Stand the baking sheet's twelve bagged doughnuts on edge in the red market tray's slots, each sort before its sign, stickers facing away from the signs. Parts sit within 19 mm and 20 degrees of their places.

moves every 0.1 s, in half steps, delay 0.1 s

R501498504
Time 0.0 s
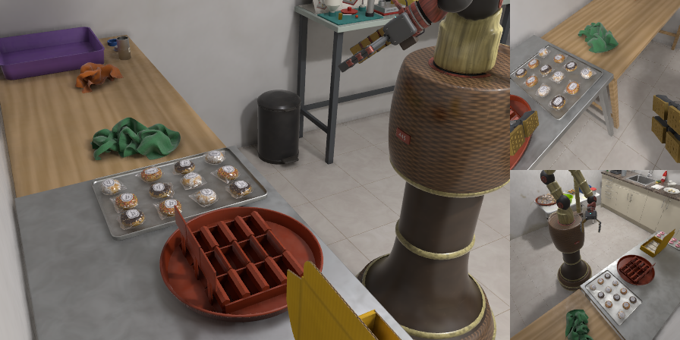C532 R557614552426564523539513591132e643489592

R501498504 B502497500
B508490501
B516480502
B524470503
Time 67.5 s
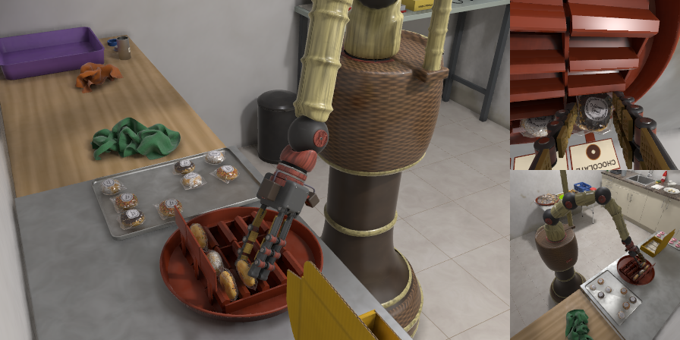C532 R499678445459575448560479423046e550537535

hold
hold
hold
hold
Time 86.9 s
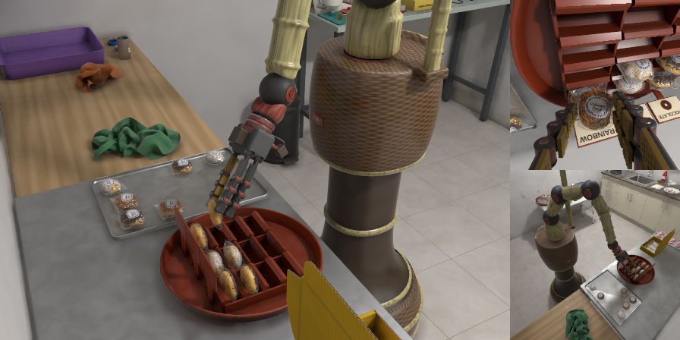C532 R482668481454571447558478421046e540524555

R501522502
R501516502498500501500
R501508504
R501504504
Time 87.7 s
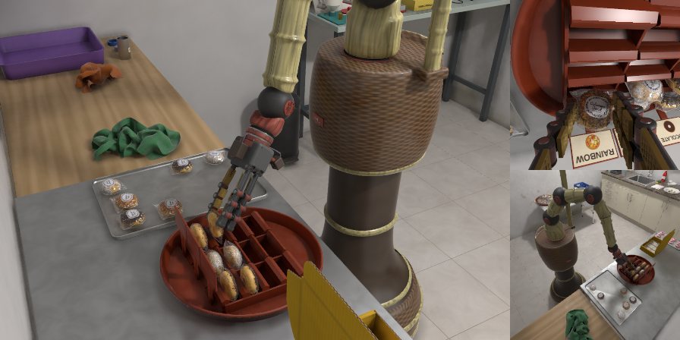C532 R482676481455572447560480423046e537530553

hold
R502498506501498498500
hold
hold
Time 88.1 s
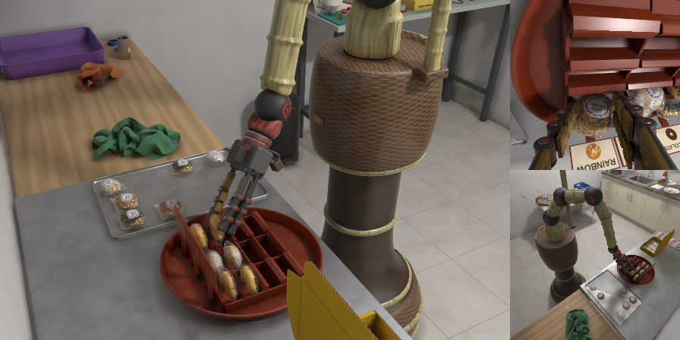C532 R482678481458574447560479423048e536530553

hold
hold
hold
hold
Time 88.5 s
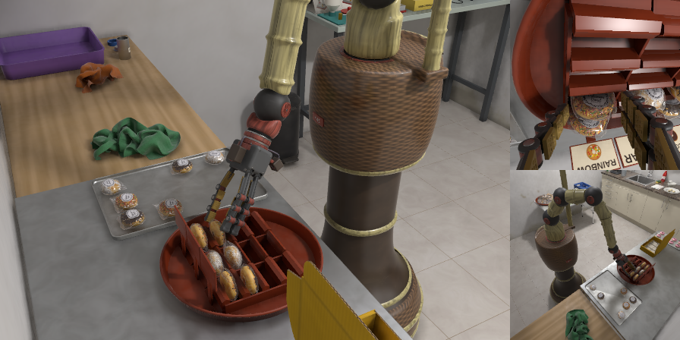C532 R482678481459574447560479423067e536530553

hold
hold
R505486503
R508474506
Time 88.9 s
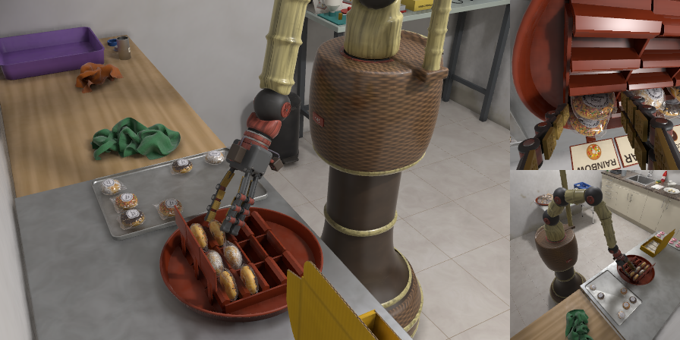C532 R482678481459574447560479423067e536530553

R513456509498502501500
R516450512498506499500
R510456516492518492500
R500474525485536481505
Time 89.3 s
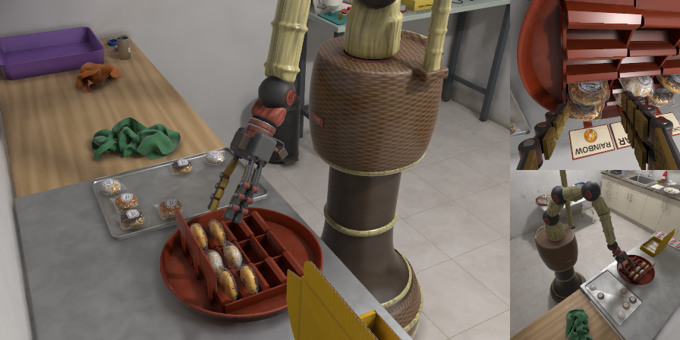C532 R485669482457574447558477422067e539524556

R488490542473558470500
R479500561466576464500
R472506582459586461500
R465506596455590462500
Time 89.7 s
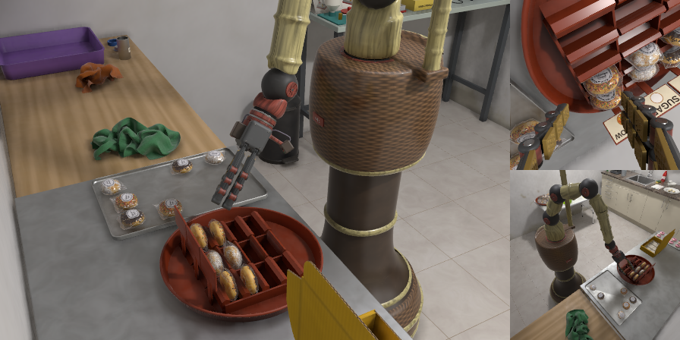C532 R482668492452574453512452413067e540521559

R462508607453592463500
R463510609452592465500
R460510608450590468500
R460510608449590470500
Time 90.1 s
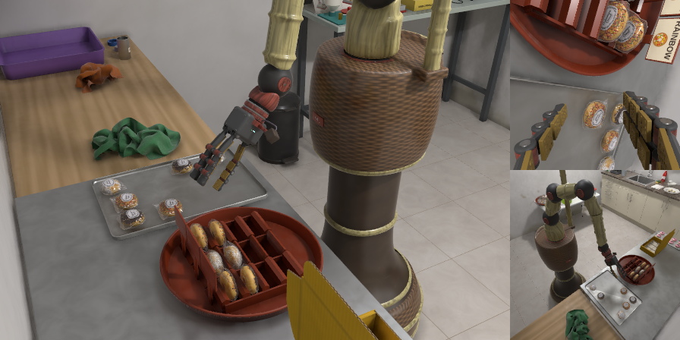C532 R474671513443573462447433449072e537521566

R461508610447590473500
R463508609446590477500
R464508605445590479500
R466508598443592480500
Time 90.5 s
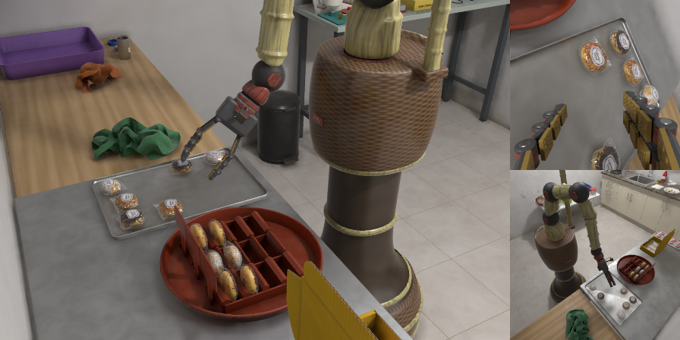C532 R465673535437573473423440519072e533522574

R469508585442590482500
R475506571445586486500
R483502552452574490500
R487500537461560494500
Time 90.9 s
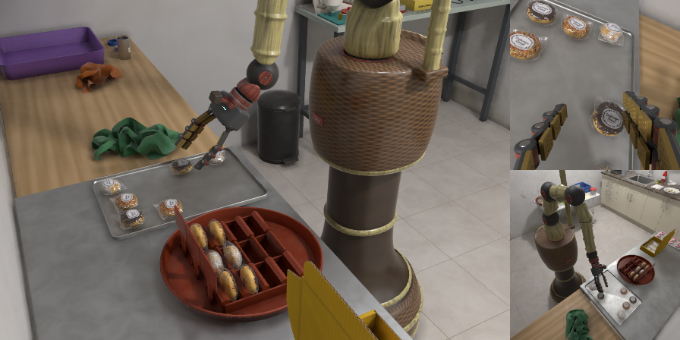C532 R459675551433572484449470581072e530524580

R493498520477538498500
R497498511489520499500
hold
R501496504498502501500
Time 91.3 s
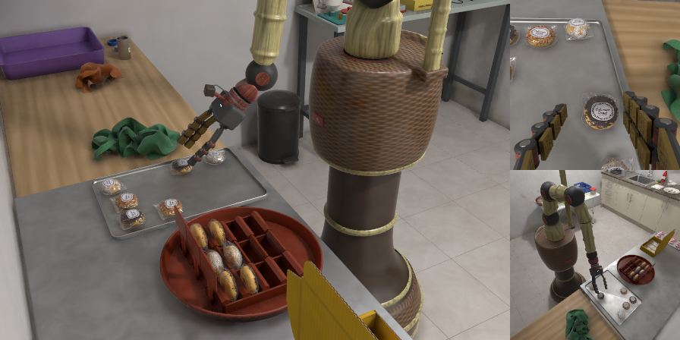C532 R458676555431572490471485594072e530525581

hold
hold
R497502505500504500508
R493508506500510500500
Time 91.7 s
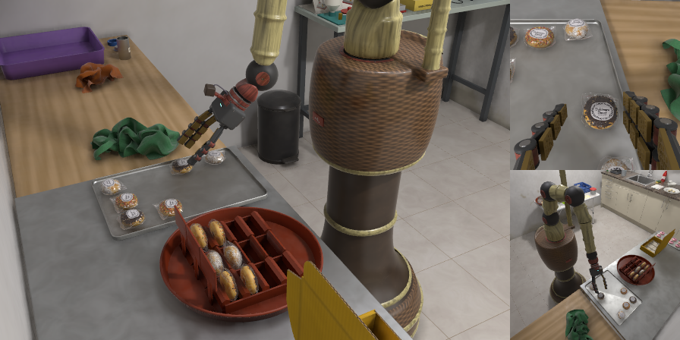C532 R458676555431572491472485595072e530526581

R487518506500512500500
R485528504501512502500
R487536506501510502500
R491536504500506500496
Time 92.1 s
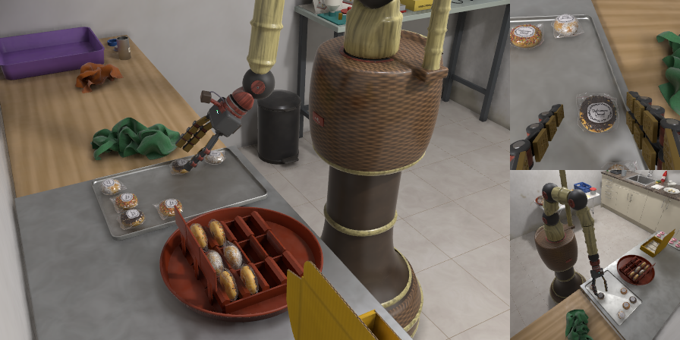C532 R455681556430571496479485597080e527530578

R495526503
R499514502
R501504504
hold
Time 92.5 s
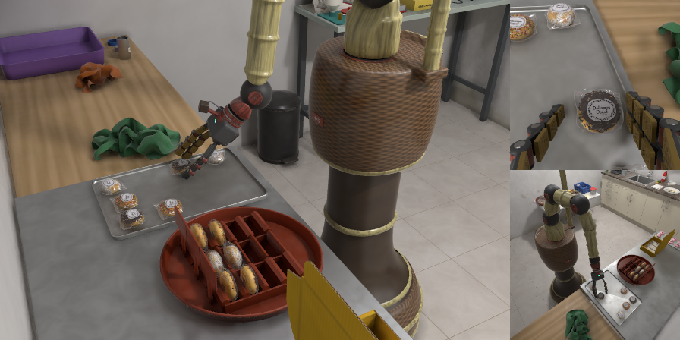C532 R454686556430572497481485597076e525536576

hold
R501498502500500500469
hold
hold
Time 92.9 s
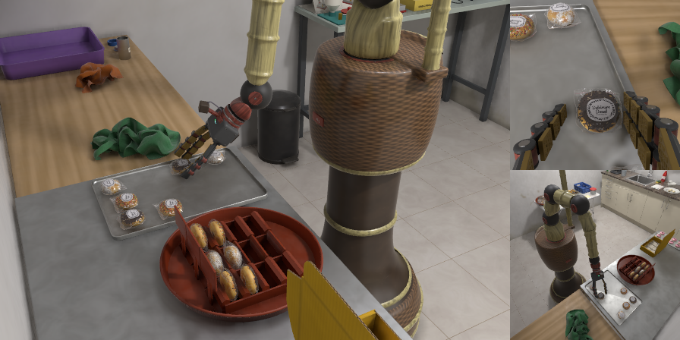C532 R454687556430572497481485597070e524536576

hold
hold
hold
R502494501
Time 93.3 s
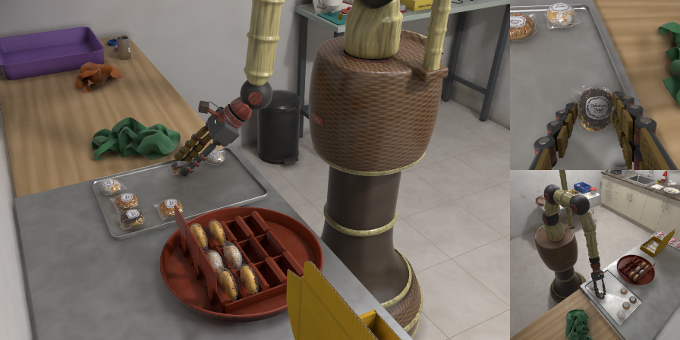C532 R454686556430572497481485597046e524536575

R501482502
R502466499500498500500
R510450489500496500500
R521444476500494500500
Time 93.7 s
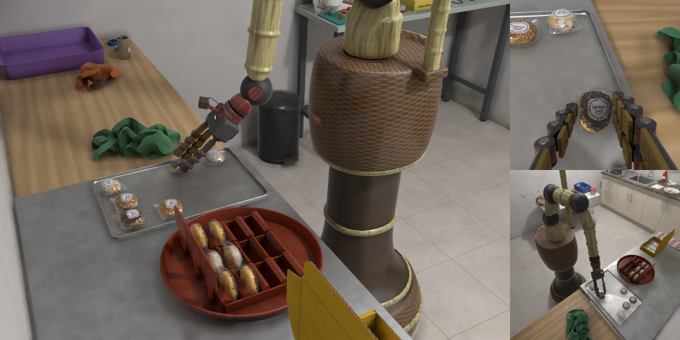C532 R454682555430572497480485597046e526533576

R529444455500490500500
R537454445500488500500
R532468450500488500500
R524482465500490500500
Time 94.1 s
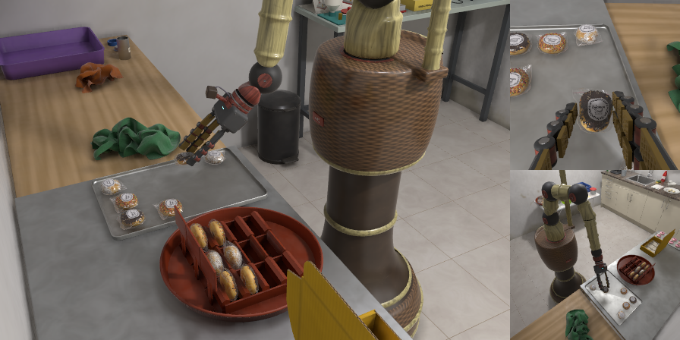C532 R461672546431572492473485595046e533524576

R512492482
hold
hold
hold
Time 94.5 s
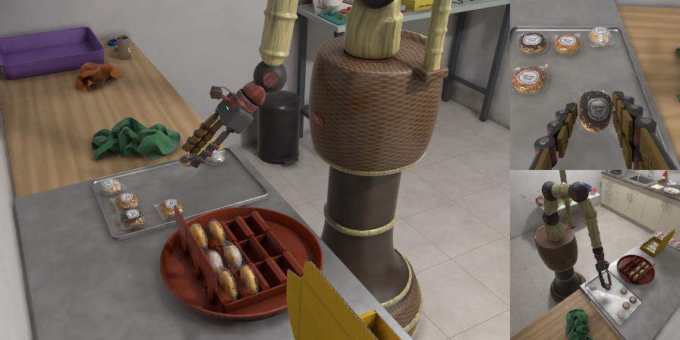C532 R463671542431572490470484594046e536523574

hold
hold
hold
hold
hold
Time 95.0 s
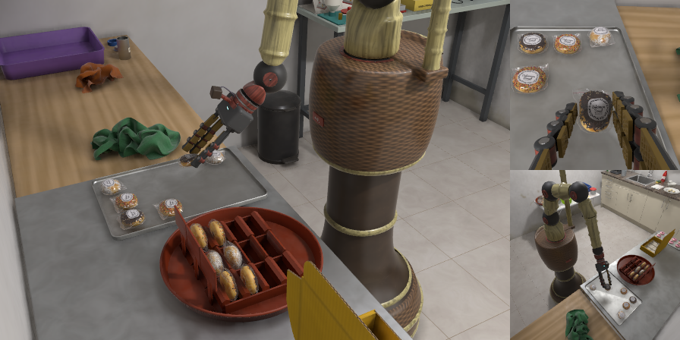C532 R463671542431572490470484594046e536523574

hold
R502494501502496499500
R507494496506488500500
R516494483519470503500
R529496470533452508500
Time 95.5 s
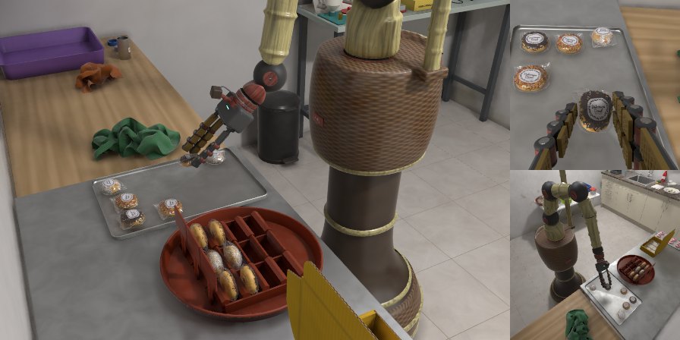C532 R463671541431572489466483593046e536522575

R542492448544434511500
R555492427551424513500
R565490408554420515500
R572490396554420517500
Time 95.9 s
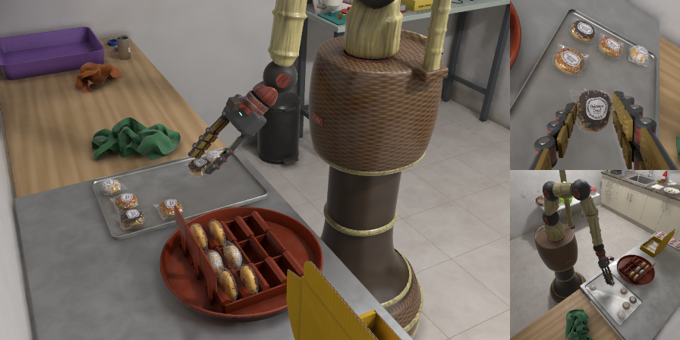C532 R471670531433571480435455561046e540521570

R572488388553420519500
R571488386551420522500
R566488383550418524500
R562488380548418525500
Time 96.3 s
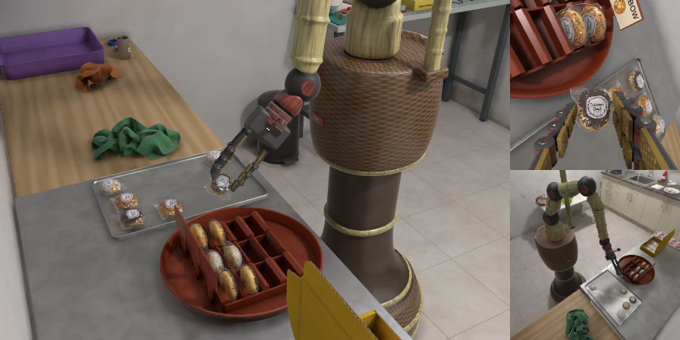C532 R486669508437572471426433496046e548520559

R557488378548418527500
R552488377547418529500
R546488378546418531500
R541486382544418532500
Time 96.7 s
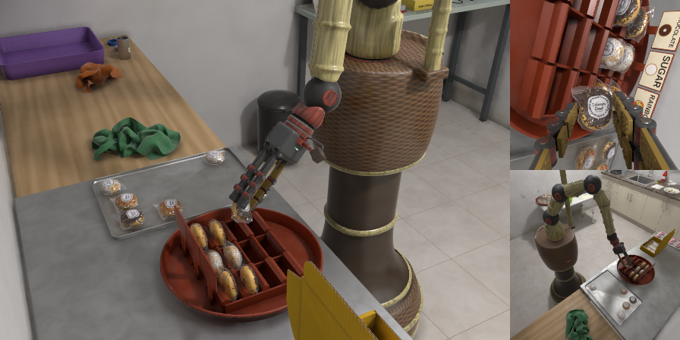C532 R498667482443572461461434436046e555521549

R534488394542418534500
R527488406539420537500
R520492428534426534500
R515494446529434532500
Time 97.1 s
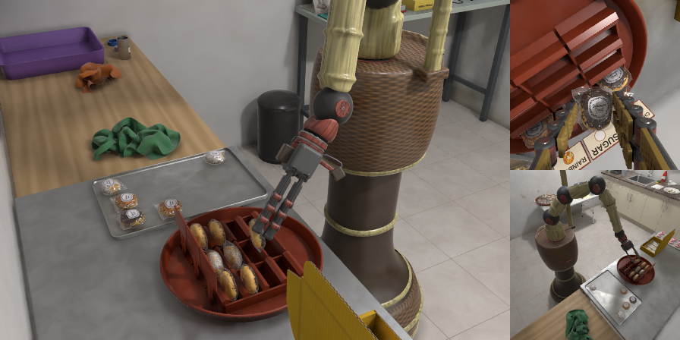C532 R506666459450572452521457412046e558524542

R508504467521452524500
R503512481512470515500
R500522494506484507500
R501526502
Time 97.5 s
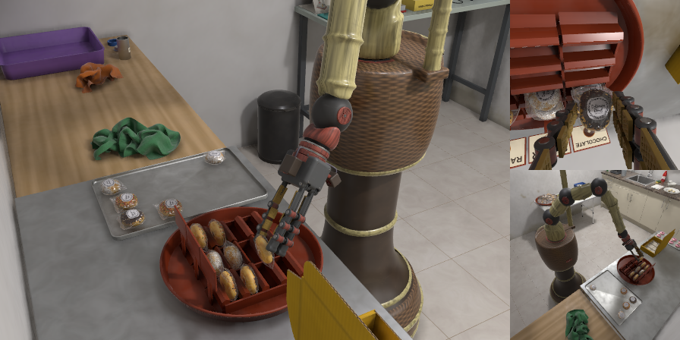C532 R508667450455572447557478421046e558527539

R499522504
R501516504
R501508504
R501502502
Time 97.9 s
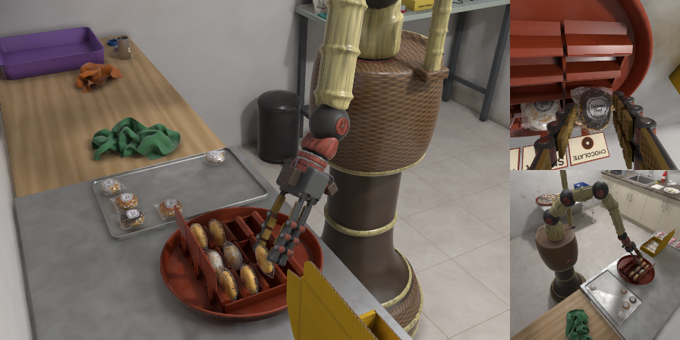C532 R508673450456572447560479423046e557532537

R501506502500500500500
R501516504501498498500
R502518506503498495500
R502512506504498493521
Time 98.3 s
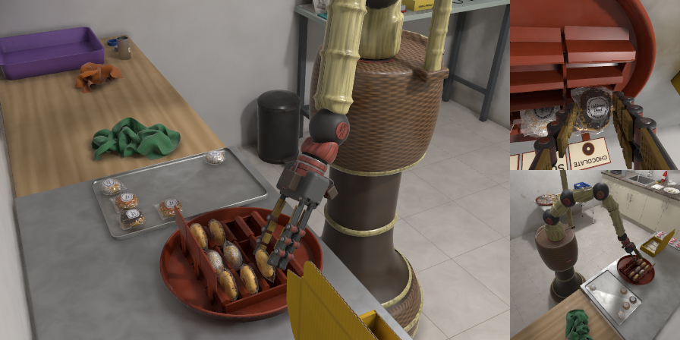C532 R508675450457573447560479423046e556533536

R503504505503498495500
hold
hold
hold
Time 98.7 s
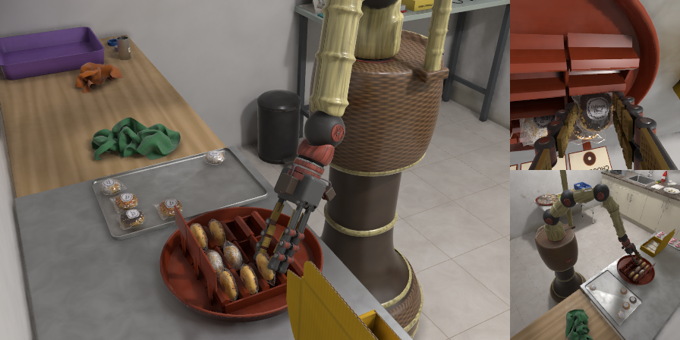C532 R508677450460575448560479423050e555534536

hold
hold
hold
hold
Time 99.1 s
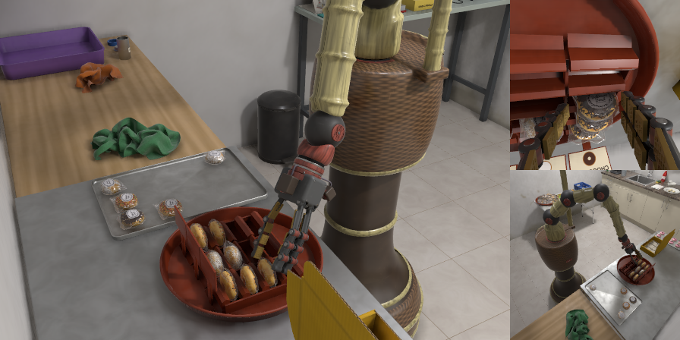C532 R509677450460575448560479423067e555534536

hold
hold
hold
R503486505
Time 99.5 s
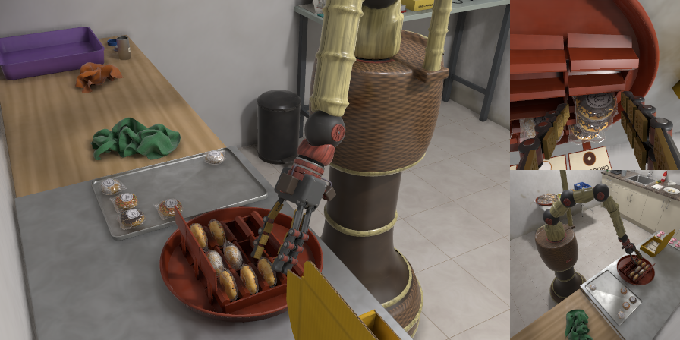C532 R509677450460575448560479423067e555534536

R508474506
R513456509
R516448512499502498500
R508452516494512493500
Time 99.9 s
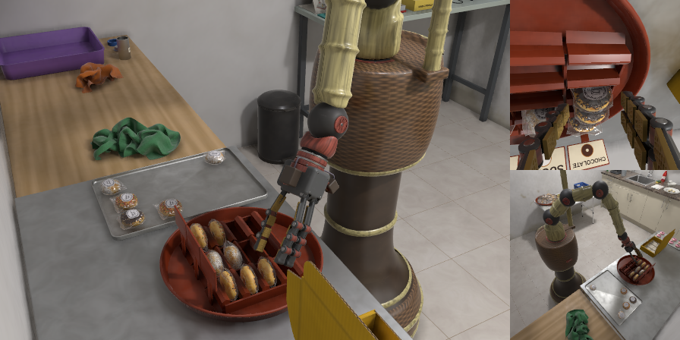C532 R510672451460575448560479423067e556530538

R501466527489528489513
R491480544482550480500
R485490562474568474500
R476496589467580469500
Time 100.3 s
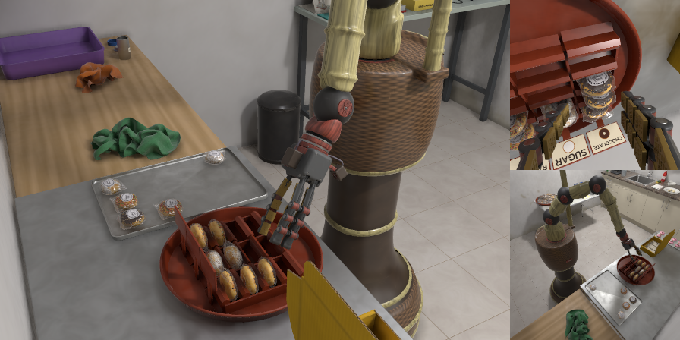C532 R510666457455575451535465413067e559523542

R472498613465584470500
R466496629461586471500
R462500638460588473500
R462504645458588476500
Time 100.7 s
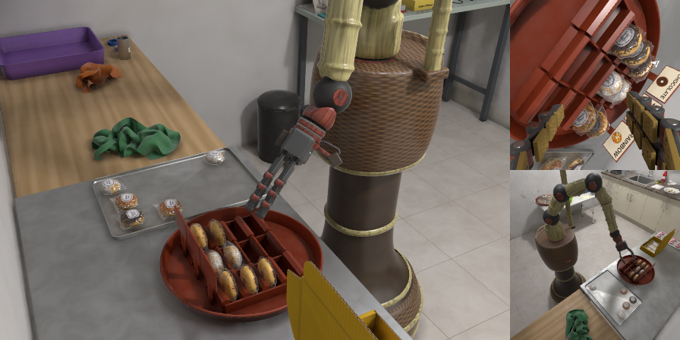C532 R504666480445574462473441424080e558520548

R462504645457588478500
R462506645456588481500
R462508645454588483500
R462510645455588485500
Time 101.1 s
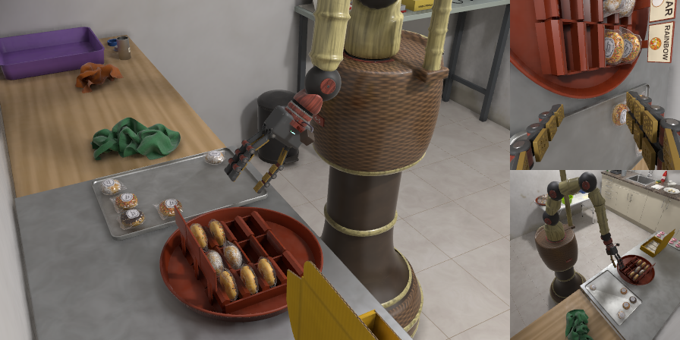C532 R494668513437574477427433486080e554517560

R464510644454588489500
R463510642452588492500
R463512636451588496500
R467512625452588498500
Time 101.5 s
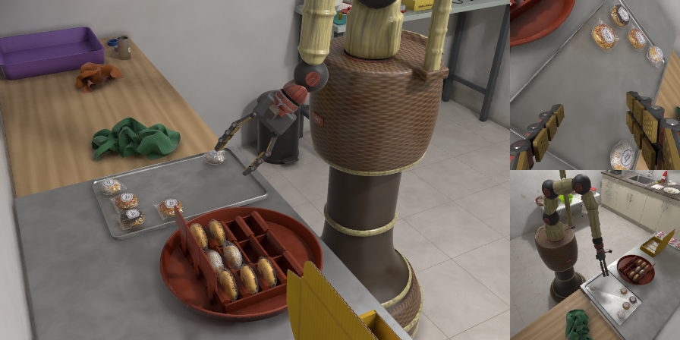C532 R487670539433574491431444546080e550518567

R472512613452586500500
R477510593453582504500
R483510575456578505500
R489510553464564505500
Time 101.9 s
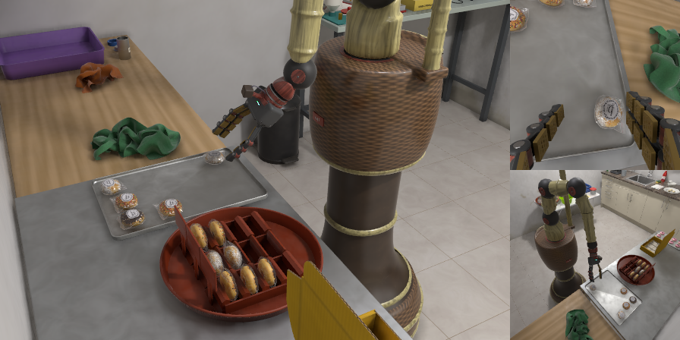C532 R482673560432573506475469592080e546521575

R493508535474546505500
R495506520486528504500
R497502511494514502500
R500500506498506501500
